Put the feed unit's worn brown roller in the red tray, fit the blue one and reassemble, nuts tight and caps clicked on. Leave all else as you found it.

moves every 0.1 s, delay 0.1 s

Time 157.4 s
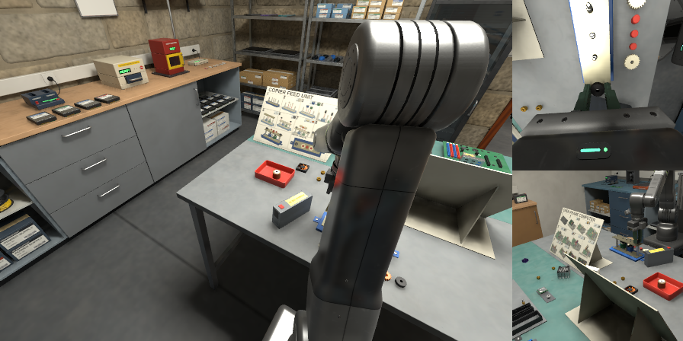C537 R563632375500600500446500416025e536516307

hold
R500501499500511500500
R500501499500524500500
R500501499500538500500
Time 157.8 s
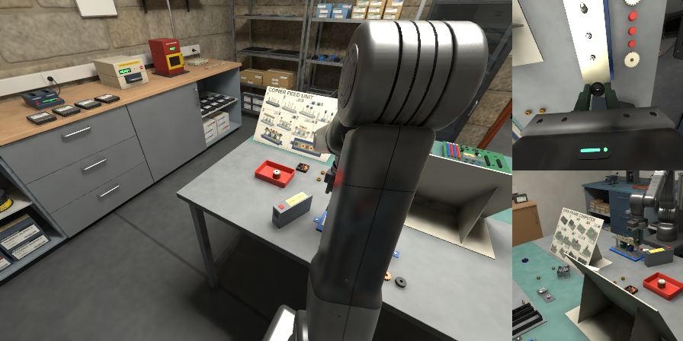C537 R563632375500600500437500422025e536516308

R500501499500548500500
R500501499500553500500
R500501499500554500500
R500501499500554500500
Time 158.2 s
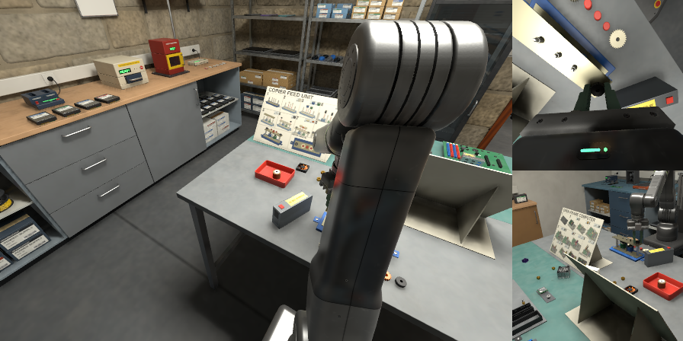C537 R563632375500600500401500483025e536516308

R500501499500554500500
R501501499500554500500
R501501499500554500500
R501501499500554500500
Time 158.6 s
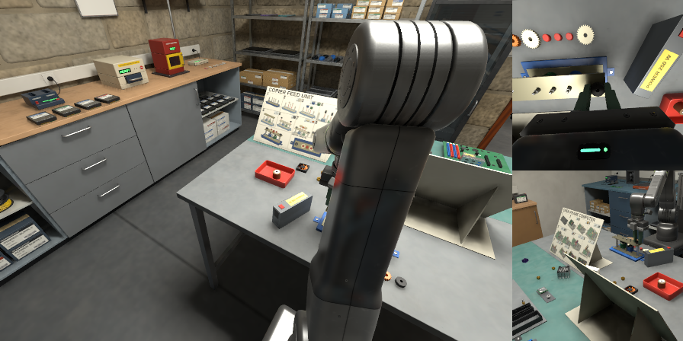C537 R563632375500600500420500560025e536516308

R501501499500554500500
R501501499500554500500
R501501499500554500500
R501501499500554500500
